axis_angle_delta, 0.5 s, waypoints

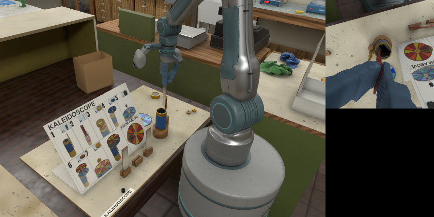R 422 -106 313, 0 0 -100, 39 92 0, 1. Camera -224 640 849, 54 -62 -57, -73 -68 5

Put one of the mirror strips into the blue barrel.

position: -0.4 0.1 -0.8; rotation: 0.79 -0.62 -0.03 0.5; gripper: 0.0
